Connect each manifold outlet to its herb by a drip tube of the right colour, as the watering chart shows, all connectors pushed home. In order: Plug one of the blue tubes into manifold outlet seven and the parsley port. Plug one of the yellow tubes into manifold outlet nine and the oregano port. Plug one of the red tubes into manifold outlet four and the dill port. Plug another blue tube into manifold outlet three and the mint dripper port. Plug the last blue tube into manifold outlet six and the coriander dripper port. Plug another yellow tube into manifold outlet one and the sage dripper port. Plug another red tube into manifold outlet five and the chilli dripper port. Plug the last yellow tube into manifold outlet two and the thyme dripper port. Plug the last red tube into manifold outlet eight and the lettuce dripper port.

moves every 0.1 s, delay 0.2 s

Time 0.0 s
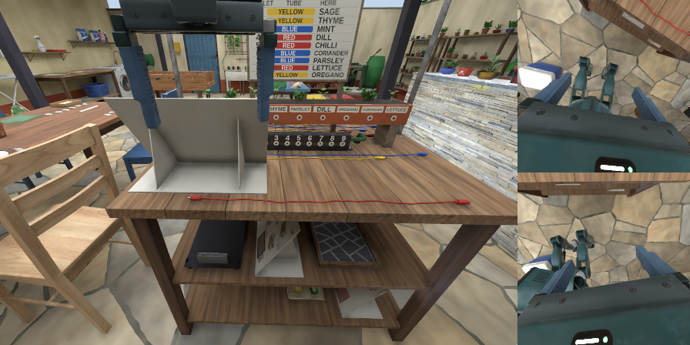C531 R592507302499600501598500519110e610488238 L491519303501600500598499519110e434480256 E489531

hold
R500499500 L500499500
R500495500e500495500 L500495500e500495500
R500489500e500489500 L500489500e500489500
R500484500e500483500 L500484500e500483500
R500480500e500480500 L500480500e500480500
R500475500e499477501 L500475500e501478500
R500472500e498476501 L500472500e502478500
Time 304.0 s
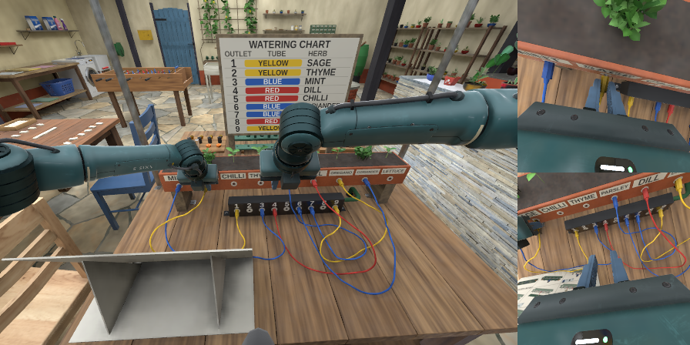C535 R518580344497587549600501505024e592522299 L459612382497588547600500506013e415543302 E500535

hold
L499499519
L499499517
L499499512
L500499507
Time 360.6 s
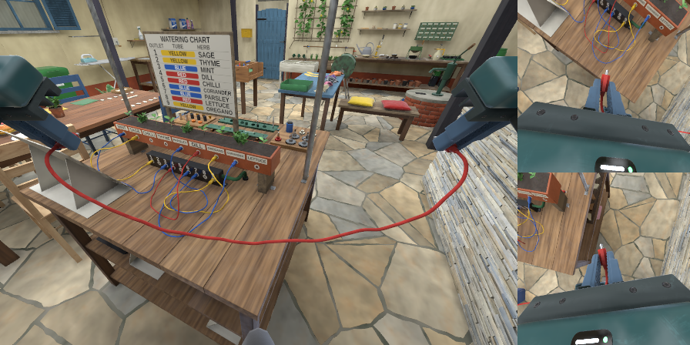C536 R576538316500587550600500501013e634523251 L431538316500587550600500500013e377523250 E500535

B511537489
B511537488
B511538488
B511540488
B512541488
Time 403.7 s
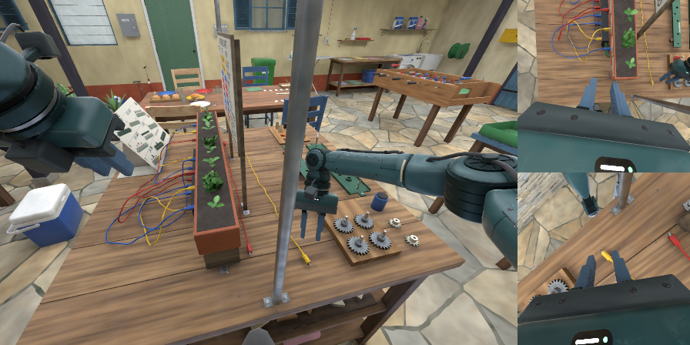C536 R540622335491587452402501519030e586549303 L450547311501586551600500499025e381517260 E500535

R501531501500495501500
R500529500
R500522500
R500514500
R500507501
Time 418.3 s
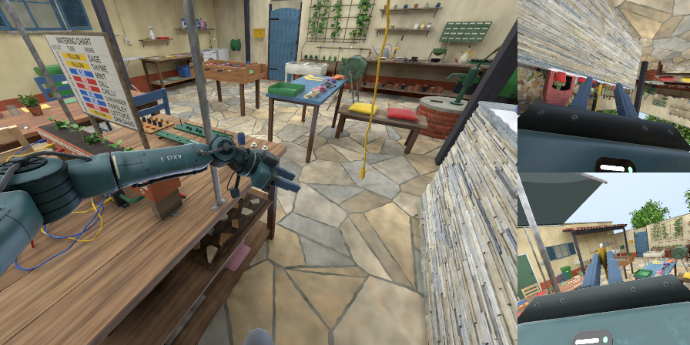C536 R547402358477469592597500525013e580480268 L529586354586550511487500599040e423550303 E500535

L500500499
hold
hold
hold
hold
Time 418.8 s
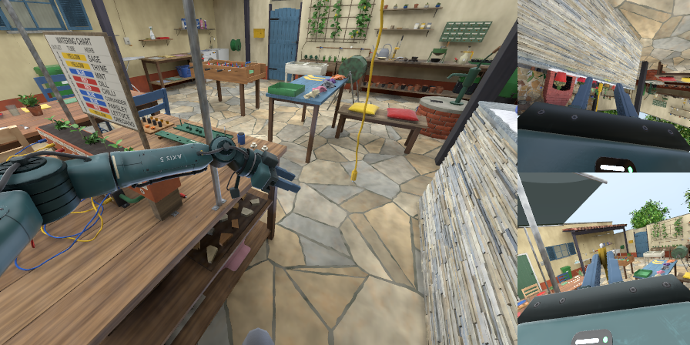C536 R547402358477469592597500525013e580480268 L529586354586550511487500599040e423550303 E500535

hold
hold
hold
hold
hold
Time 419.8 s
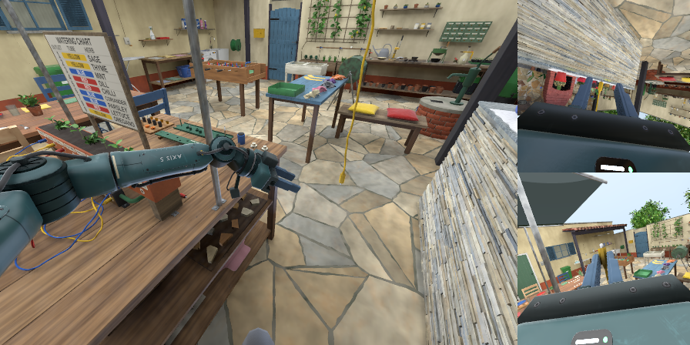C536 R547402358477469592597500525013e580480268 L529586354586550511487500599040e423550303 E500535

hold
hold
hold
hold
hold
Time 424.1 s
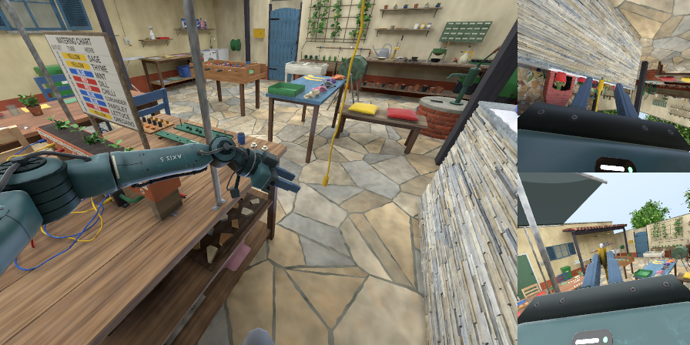C536 R547402358477469592597500525013e580480268 L529586354586550511487500599040e423550303 E500535

L521500503501500499500
L525500504
L528500504501500499500
L528500504501500499500
L528501504
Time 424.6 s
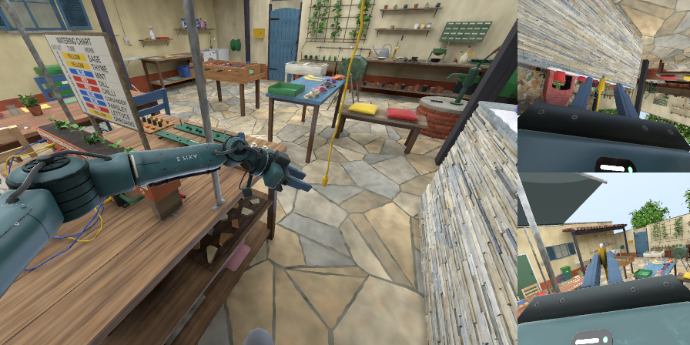C536 R547402358477469592597500525013e580480268 L538586355586549511487499599040e430551305 E500535

L527501504501499499500
L523500503
L517500502501500499500
L509500501
hold
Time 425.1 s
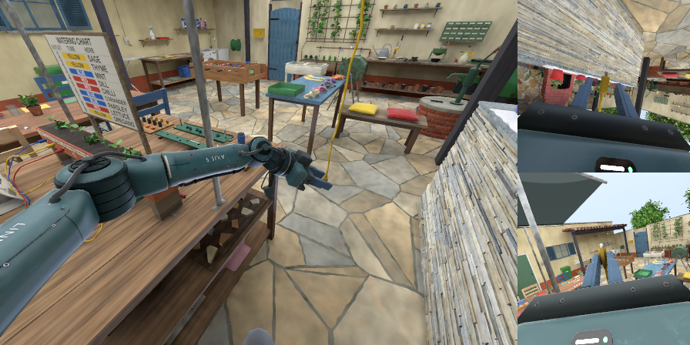C536 R547402358477469592597500525013e580480268 L552586357587548512487498599040e443553307 E500535

hold
L499500500500500500460
hold
hold
hold
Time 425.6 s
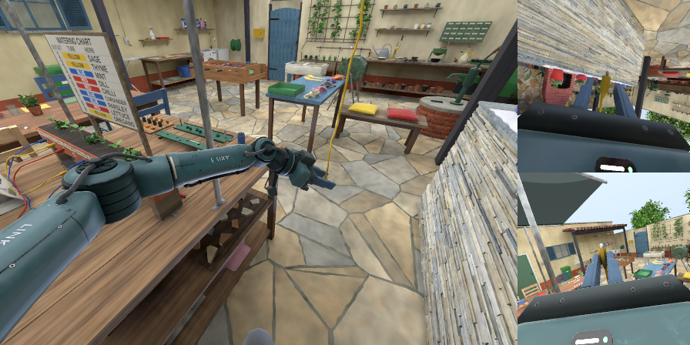C536 R547402358477469592597500525013e580480268 L553586357587547512487498599032e445553307 E500535

hold
hold
hold
hold
R501507498498500500500 L494497498502501502500
R503515496496501499500 L487493496504504504500
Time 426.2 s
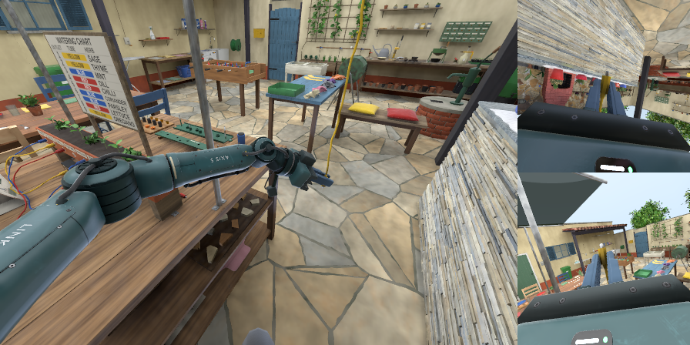C536 R547402358477469592597500525013e580480268 L553586357587547512487498599013e445553307 E500535

R506526493492501499500 L477486491506507508500
R509537490489501499500 L468482487509510511500
R511548486486502498500e538506480 L458477484512513514500
R512556484484503498500 L452475481513515516500
R512559484483503498500e534514488 L448472480513516517500
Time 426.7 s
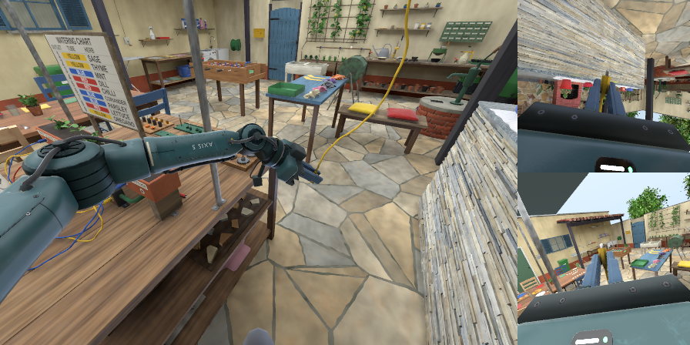C536 R550415355478481596597502523013e590481264 L542580353582557509499486599013e437546307 E500535

R512559484483502497500e530518494 L448472481513516517500
R512559485482502497500e527520497 L448472482513516517500e470466483
R512559483482502498500 L448472481513516517500e472467481
R512558482483502498500 L447472481513516517500
R513558482483503498500 L446472482514517518500
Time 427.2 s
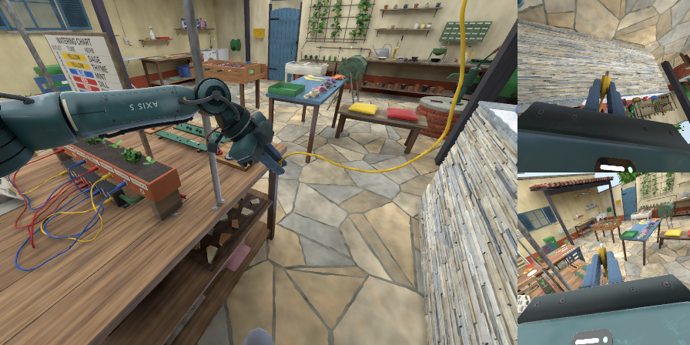C536 R556445347482511598598504517013e608489258 L516567343564577506532467588013e419528300 E500535

R513559483482503498500e519520499 L447474482514517518500
R513560483482503498500 L447477482513516518500
R513559482482502497500 L446481482513516517500
R513559480482502497500 L445483482514517517500
R512560480482502498500e515517492 L445484482514517518500e473492470
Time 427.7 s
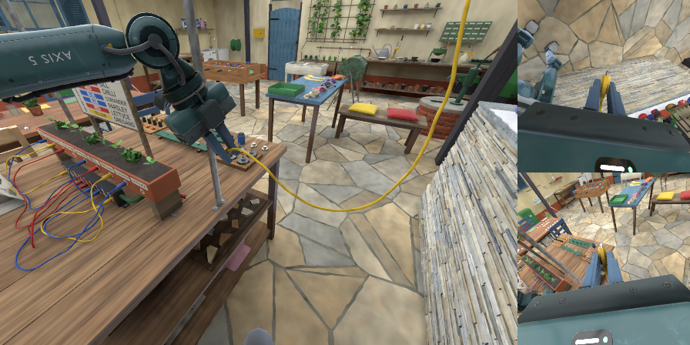C536 R563476337488540591599505511013e619499255 L488554334540591512566462565013e405516289 E500535

R513561480482503498500e514517491 L445485483514517518500e473494469
R514560480482503498500e513517492 L446486483514516518500e473499468
R513560480482503497500e512519494 L445485483514516518500e472504466
R513559480482503497500e511519494 L445485483514517518500e473508465
R513558479483503498500e511520494 L446484484514517518500
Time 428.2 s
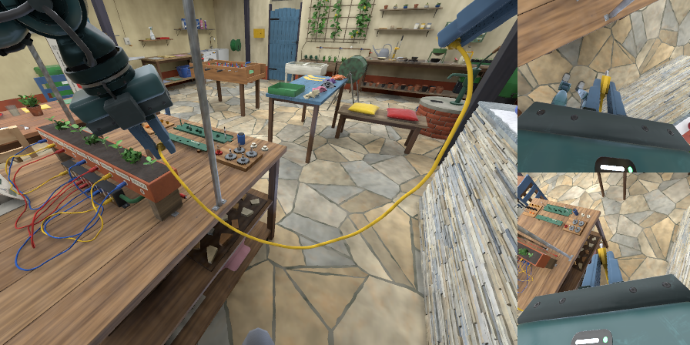C536 R570508327494567574600503505013e627509251 L460546325517594528591474533013e390514273 E500535

R512552481484502498500e509518495 L452486486513515516500
R510545484486502498500e507515497 L459488487511512514500
R507532489490501499500e505511497 L470491491508509510500
R505521493494501499500 L481494495505506507500
R503510496 L491497498
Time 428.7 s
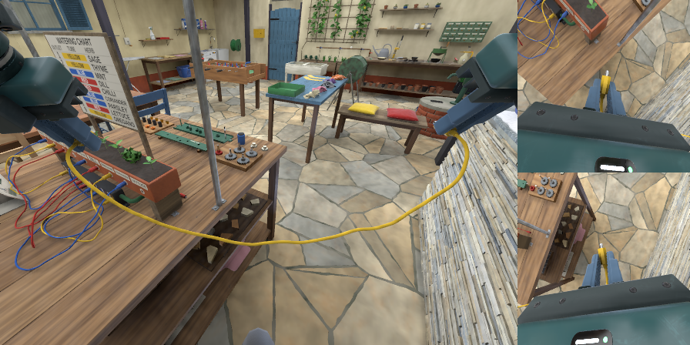C536 R576535318499585553600500501013e632518249 L436539317502588548600496504013e378520256 E500535

R501503499499500500500 L497499499
R500500500
hold
hold
hold
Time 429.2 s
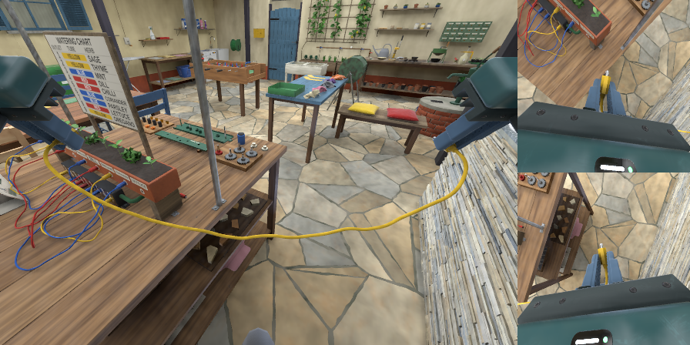C536 R577538316500587550600500500013e633520248 L432538316500587550600500500013e376523252 E500535

hold
B499503499
B497506498
B496509497
B495512497
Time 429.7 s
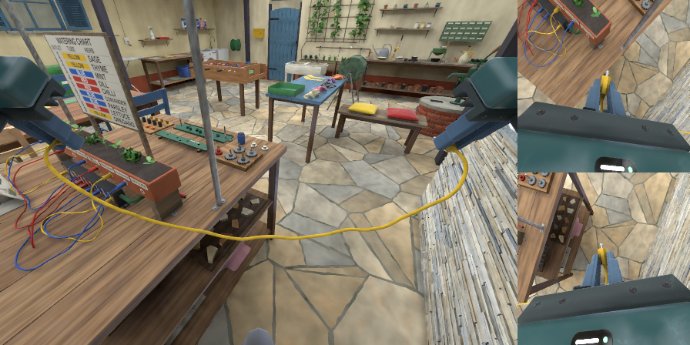C536 R577538316500587550600500500013e633520248 L432538316500587550600500500013e376523252 E500535

B493515496
B492518495
B490521494
B489524493
B488526492
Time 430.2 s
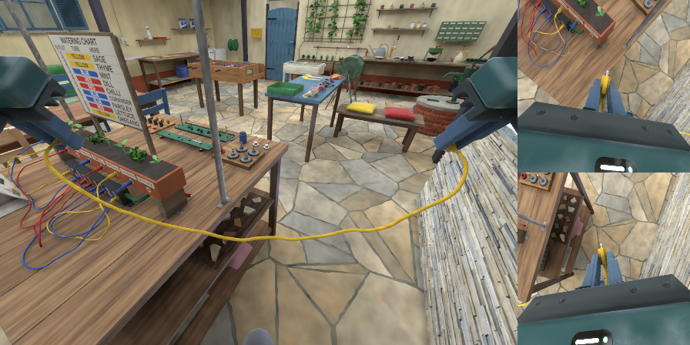C536 R577538316500586550600500500013e634520249 L432538316500587550600500500013e376523252 E500535

B488528491
B487530491
B485532491
B484534490
B484537489
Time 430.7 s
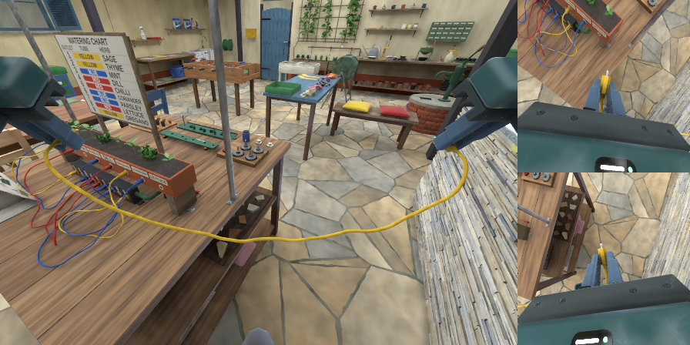C536 R577538316500586550600500500013e634520249 L432538316500587550600500500013e377523252 E500535

B484538489
B483539489
B482540488
B482541488
B482541488
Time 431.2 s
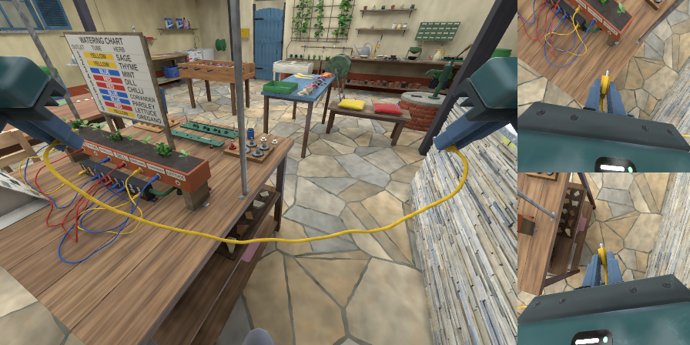C536 R577538316500586550600500500013e635520249 L432538316500587550600500500013e378523252 E500535

B481541488
B481541487
B481542487
B482541488
B482540489
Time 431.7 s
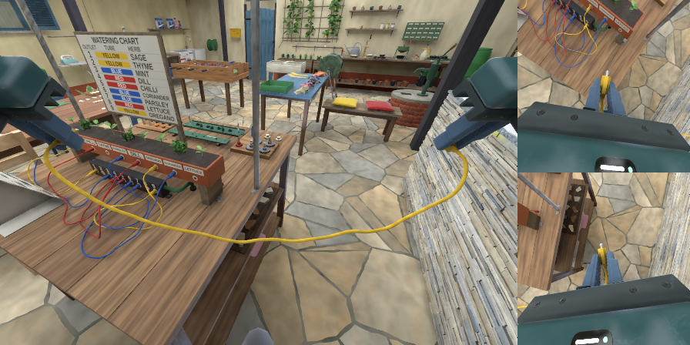C536 R577538316500586550600500500013e635520250 L432538316500587550600500500013e377523252 E500535

B483539489
B483539488
B484537489
B484536489
B485534490
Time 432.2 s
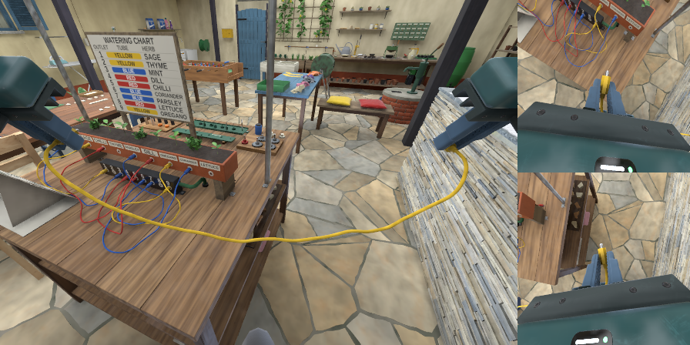C536 R577538316500586550600500500013e635520249 L432538316500587550600500500013e377523252 E500535

B486532490
B487529492
B487527492
B488525493
B490522493
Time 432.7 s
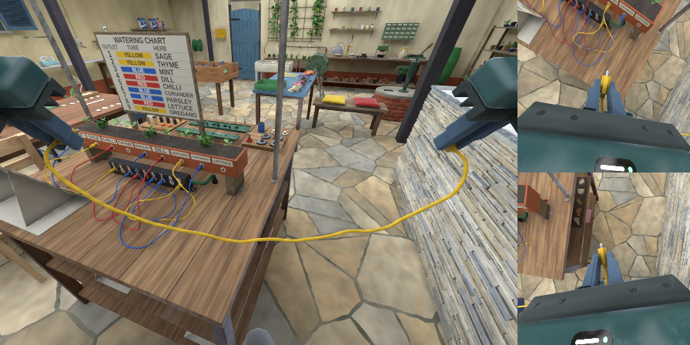C536 R577538316500586550600500500013e634520249 L432538316500587550600500500013e377523252 E500535

B492519494
B493517495
B494514496
B495511497
B496507498
